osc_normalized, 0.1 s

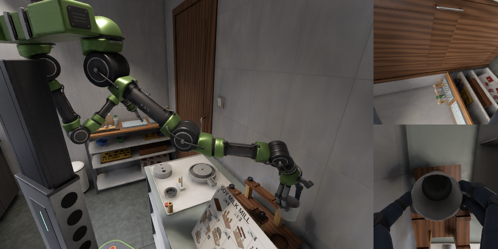R 292 -905 256, -12 -17 -98, -81 59 0, 64, tips 0 -41 145, 12 40 147, -12 41 147. L 598 57 460, 90 -28 -33, -30 14 -94, 126, tips 0 103 127, 12 -102 129, -12 -102 129. Base. Camera -381 -786 805, 83 43 -36, 46 -89 -1

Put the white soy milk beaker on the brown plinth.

[-0.005, -0.002, -0.057, 0.000, 0.000, 0.000, 0.22, 0.000, 0.000, 0.000, 0.000, 0.000, 0.000, 0.000, 0.000, 0.000, 0.004, 0.003, -0.056, 0.000, 0.000, 0.000, -1.00, 0.000, 0.000, 0.000, 0.000, 0.000, 0.000, 0.000, 0.000, 0.000, 0.000, 0.000, 0.000]
